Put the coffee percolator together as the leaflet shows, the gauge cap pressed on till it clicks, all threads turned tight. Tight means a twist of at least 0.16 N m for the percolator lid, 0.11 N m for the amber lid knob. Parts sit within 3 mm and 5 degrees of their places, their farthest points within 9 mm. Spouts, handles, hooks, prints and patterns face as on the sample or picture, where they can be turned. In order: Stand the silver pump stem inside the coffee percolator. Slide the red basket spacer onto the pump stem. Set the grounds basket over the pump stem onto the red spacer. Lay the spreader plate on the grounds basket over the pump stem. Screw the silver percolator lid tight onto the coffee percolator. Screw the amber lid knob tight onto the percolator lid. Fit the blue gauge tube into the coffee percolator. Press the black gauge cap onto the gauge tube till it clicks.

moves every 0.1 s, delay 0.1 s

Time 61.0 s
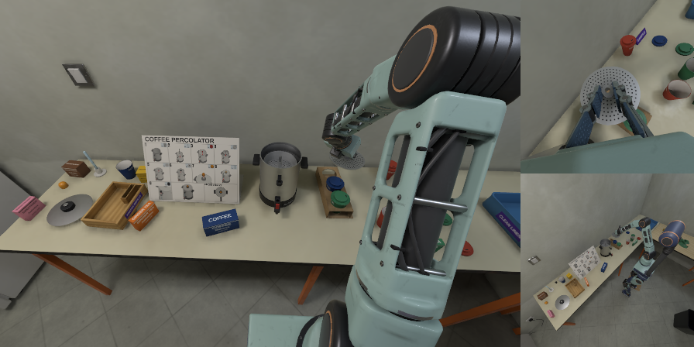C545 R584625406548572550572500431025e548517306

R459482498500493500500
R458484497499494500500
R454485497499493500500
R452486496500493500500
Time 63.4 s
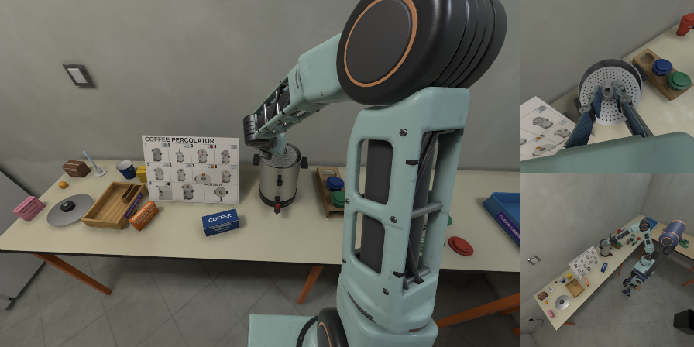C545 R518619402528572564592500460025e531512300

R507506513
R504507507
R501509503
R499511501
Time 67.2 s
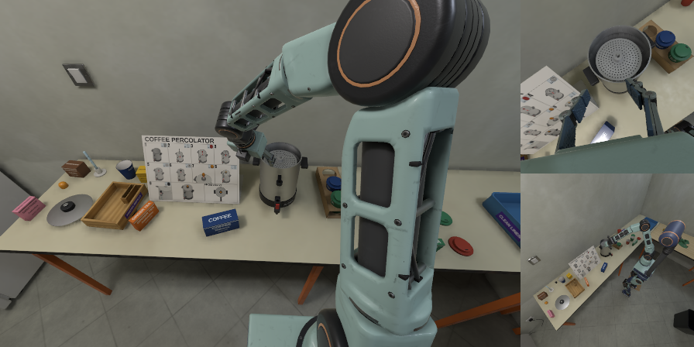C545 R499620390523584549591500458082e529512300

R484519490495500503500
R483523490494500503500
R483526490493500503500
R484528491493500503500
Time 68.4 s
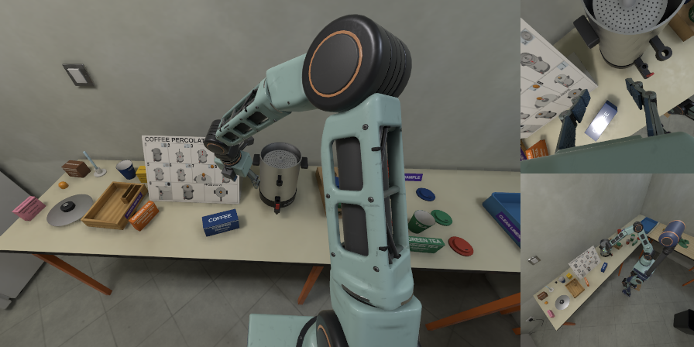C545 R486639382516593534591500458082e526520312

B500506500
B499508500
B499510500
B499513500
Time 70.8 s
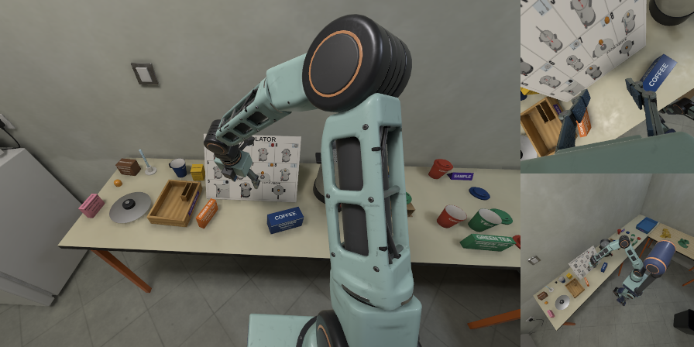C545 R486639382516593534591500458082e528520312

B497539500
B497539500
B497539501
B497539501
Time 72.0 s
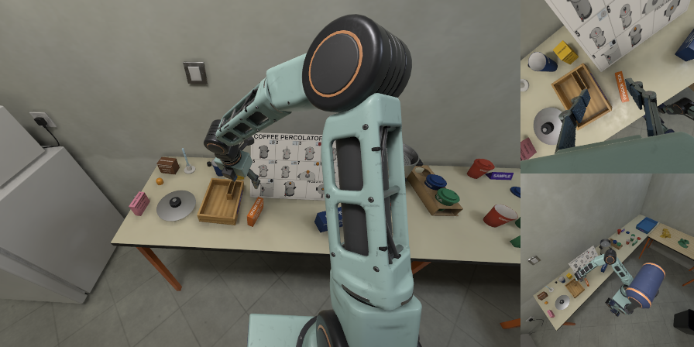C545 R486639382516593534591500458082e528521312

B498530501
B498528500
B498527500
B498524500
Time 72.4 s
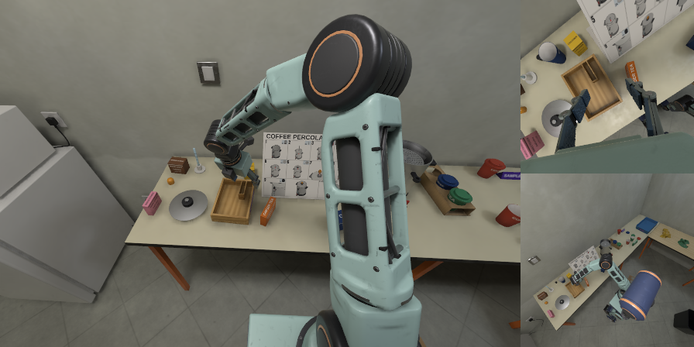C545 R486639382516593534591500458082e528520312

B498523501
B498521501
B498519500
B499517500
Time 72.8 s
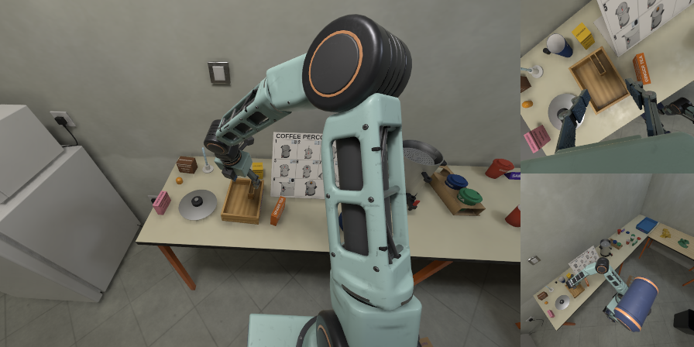C545 R486639382516593534591500458082e528520312

B499515500
B499512500
B499510500
B499508500
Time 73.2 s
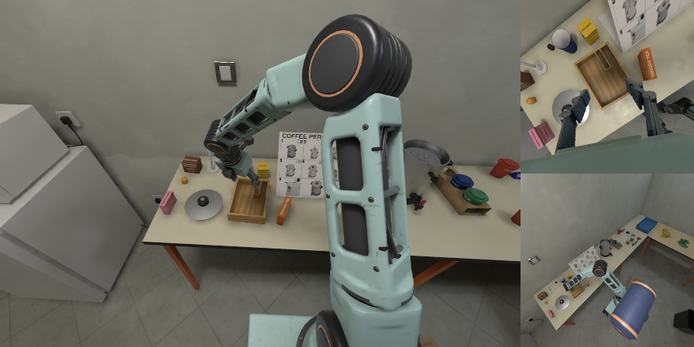C545 R486639382516593534591500458082e527520312

B500506500
hold
hold
hold
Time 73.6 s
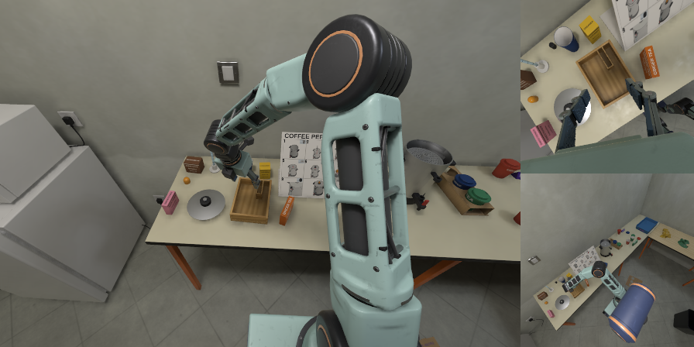C545 R486639382516593534591500458082e526520312

hold
hold
R486507503497500501500
R471514506494501503500
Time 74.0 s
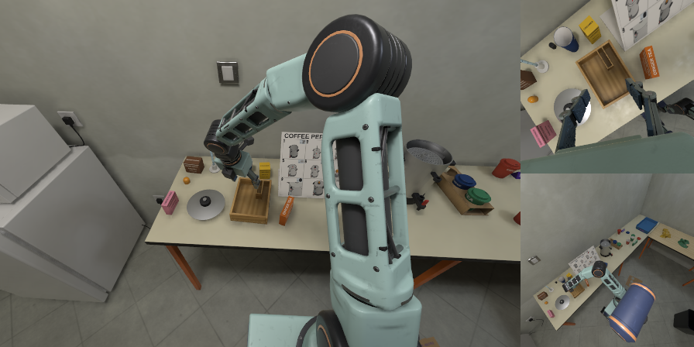C545 R485639382516593534591500458082e526521312

R459520509491501504500
R453522510490501505500
R451524510490501505500
R453524510491501505500
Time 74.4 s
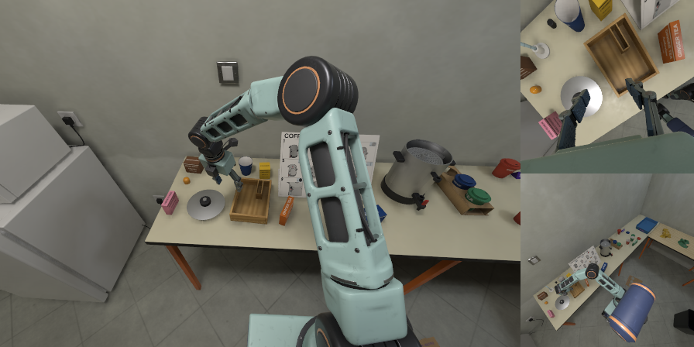C545 R467648386510597520590499457082e521533324

R457523509492500505500
R462522508492500505500
R468520507493501504500
R473520506495501504500
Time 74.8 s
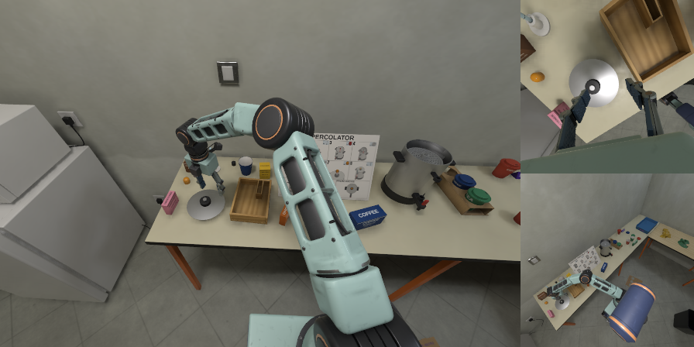C545 R449658390504600506590499456082e510553334

R480520505496500503500
R487519503497500502500
R493516502
R497512501
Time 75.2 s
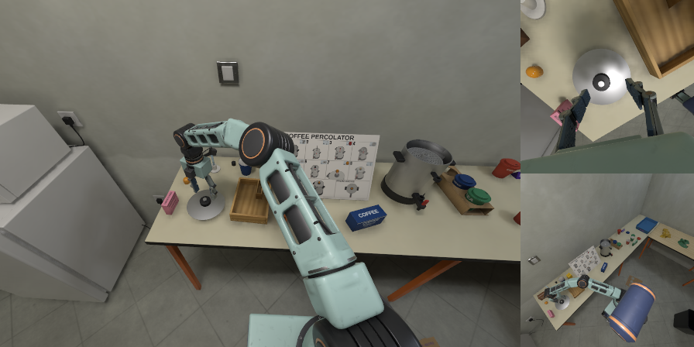C545 R441666391501600499590499455082e503567337

R500507501
R500504501
hold
hold
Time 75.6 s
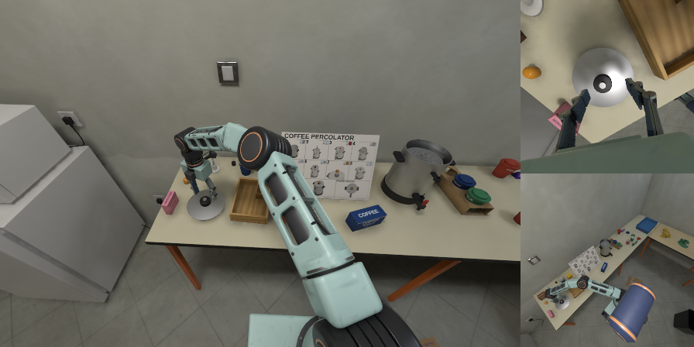C545 R441669392501600500590499455081e502570337

hold
R496503502500500501500
R493506504500500501488
R493510503
R496511502
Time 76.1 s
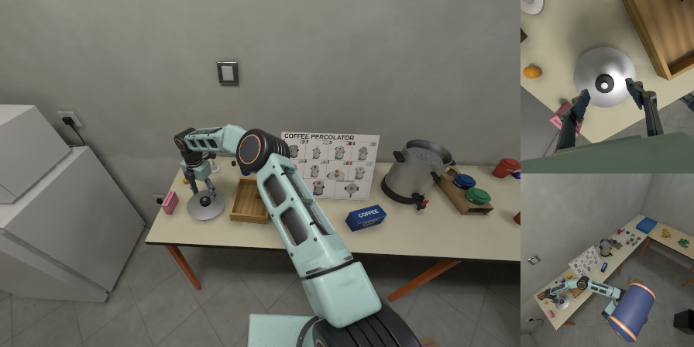C545 R439671393500600500590500455081e500572337

R498514501
R499515501
R500516500
R500514500
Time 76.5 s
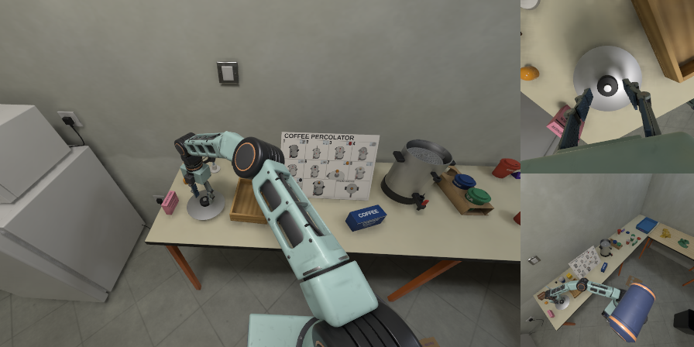C545 R438677393500600500590500456070e498577337

R500508500
hold
R500500500
hold
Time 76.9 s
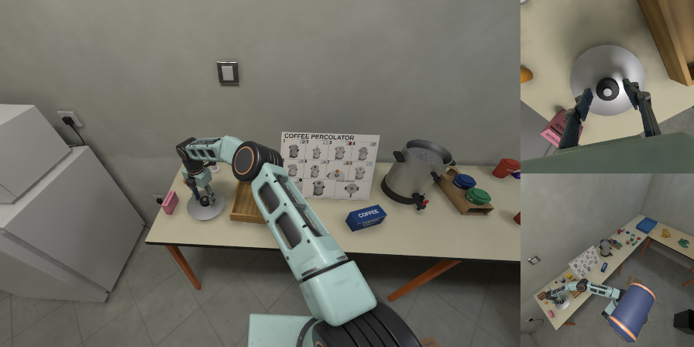C545 R438680393500600500590500456070e498579337

R500500500500500500460
R500500500500500500460
R500500500500500500460
R500500500500500500460
R500500500500500500460
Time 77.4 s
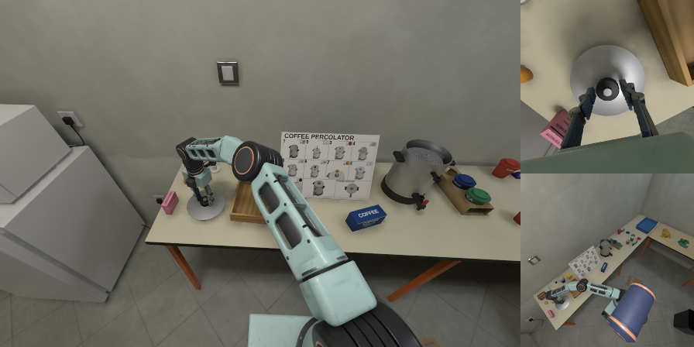C545 R438680393500600500590500456049e498579337

R500500500500500500490
R500500500500500500490
R500500500500500500490
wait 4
R501488499
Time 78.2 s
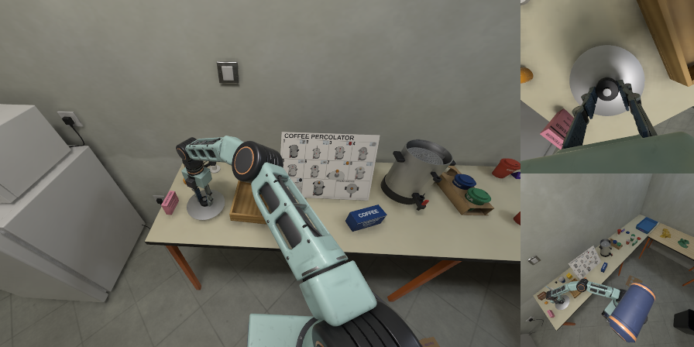C545 R438681393500600500590500456046e498579337

R504476499
R509469498500501500500
R515469496e521472501
R522465494500501500500
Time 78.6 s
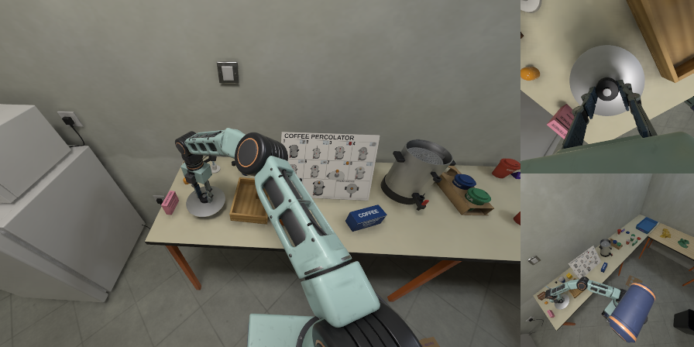C545 R440672393500600500589501455046e501572337

R527464492499502500500
R529467491499502500500
R529472490499502500500
R531474490
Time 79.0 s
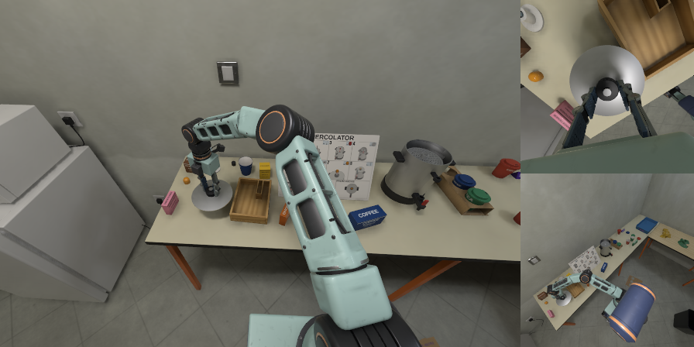C545 R451658389499600501588501453046e514556336

R535473489499501500500
R540472487499502500500
R542473486
R543475486499502499500
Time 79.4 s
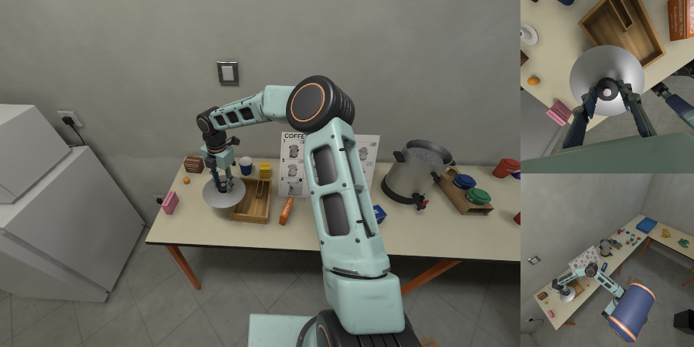C545 R466646384499600501587501451046e527541331

R546475486499502499500
R546475486499502500500
R546475486499502500500e531476473
R546476486499502499500e528478471
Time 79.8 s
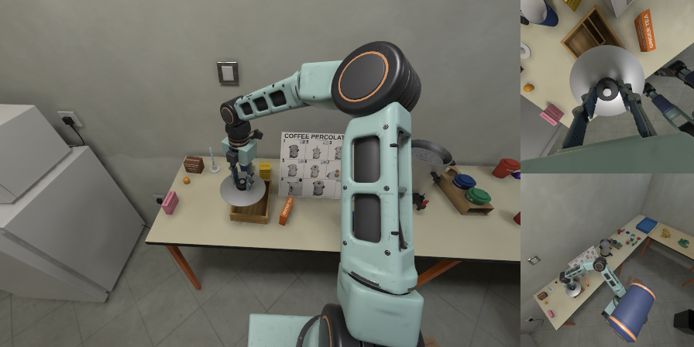C545 R486635378499600501585501448046e541528320

R545477486499502499500
R541480488500502500500
R534484491
R519491495499501499500
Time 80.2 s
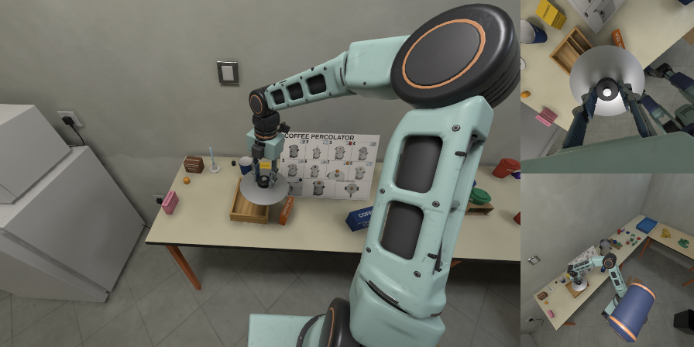C545 R505625371499600501584501446046e552518306

hold
hold
hold
hold
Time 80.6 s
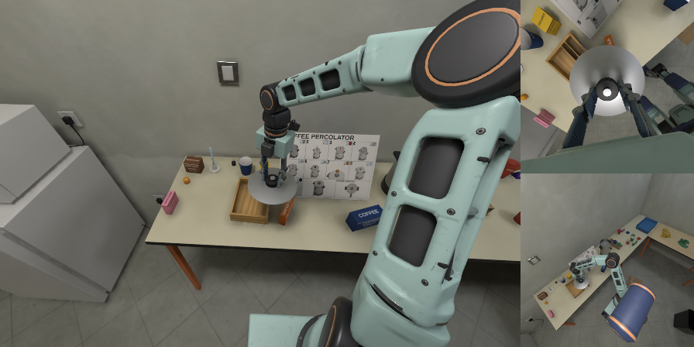C545 R510623370500600500583500445046e553516303

B501498500
B502494500
B503490500
B504486500
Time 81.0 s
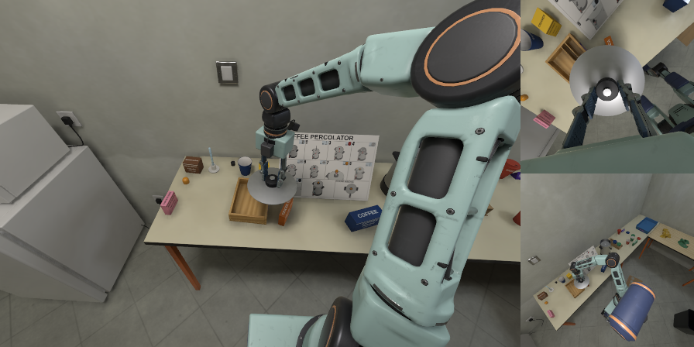C545 R510623370500600500583500445046e553516303

B505482500
B506478500
B507475500
B508472500
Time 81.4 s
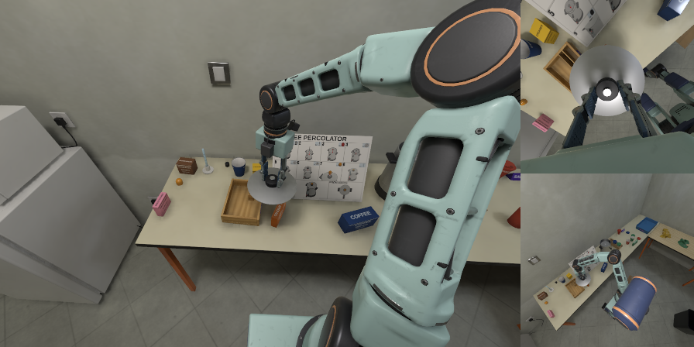C545 R510623370500600500583500445046e552516303

B509469500
B510468500
B510466500
B511464500
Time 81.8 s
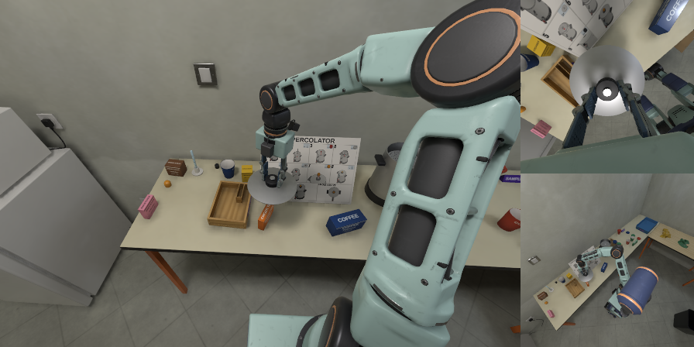C545 R510623370500600500583500445046e551516303

B511463500
B511462500
B511463500
B511462500
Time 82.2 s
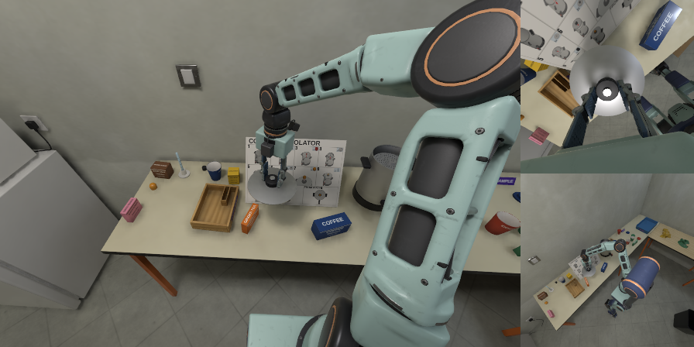C545 R510623370500600500583500445046e551516303

B511463500
B510465499
B510467500
B509469500
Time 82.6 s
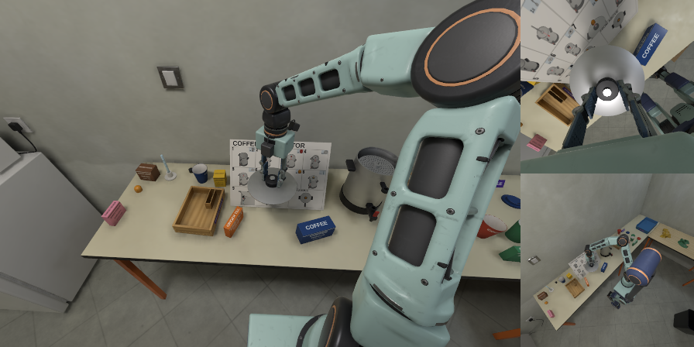C545 R510623370500600500583500445046e551516303

B508471500
B507475500
B507478500
B506481500
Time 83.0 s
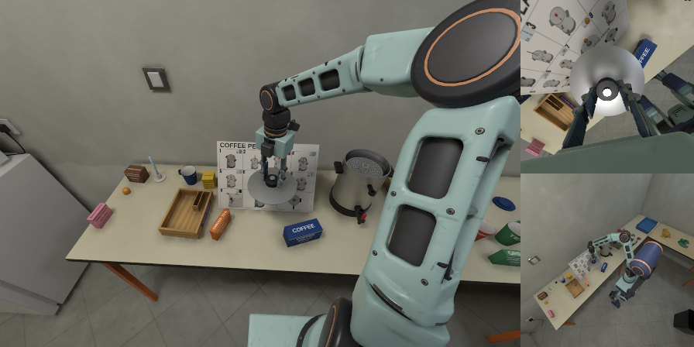C545 R510623370500600500583500445046e552516303

B505484500
B503488500
B502492500
hold
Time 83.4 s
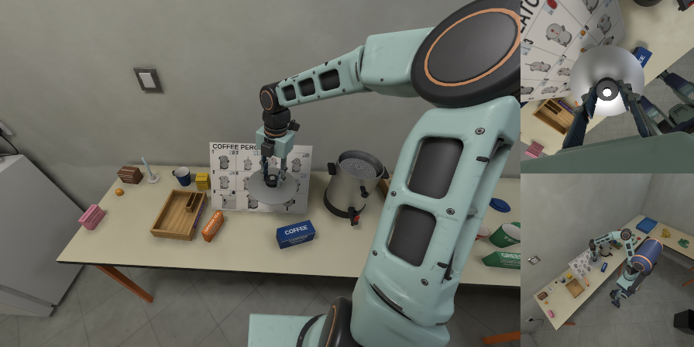C545 R510623370500600500583500445046e553516303

hold
hold
hold
hold
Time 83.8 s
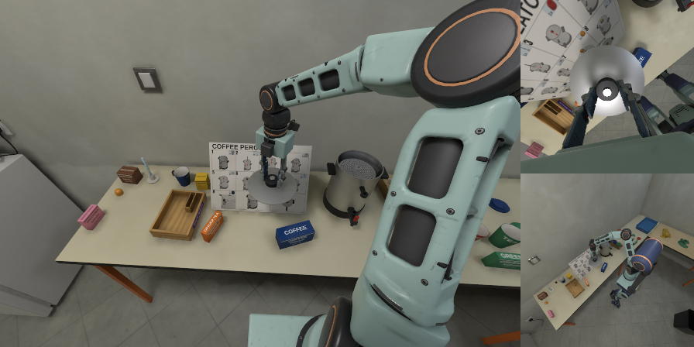C545 R510623370500600500583500445046e553516303

R515495500500504500500
R532491500500508500500
R545488499500510500500
R550487499500512500500
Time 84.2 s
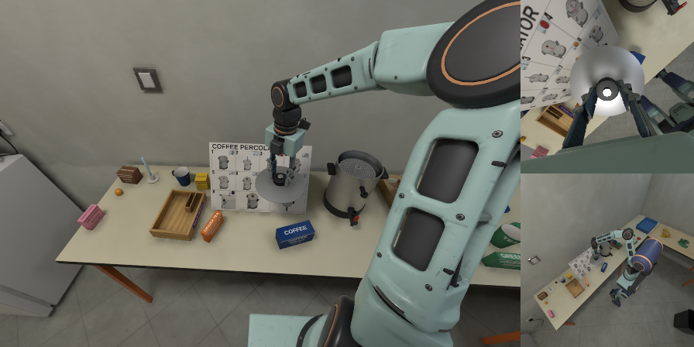C545 R519621370500600500579500439046e555515300

R552486499500513500500
R553486500500513499500
R554486500499513499500
R552487499499513499500
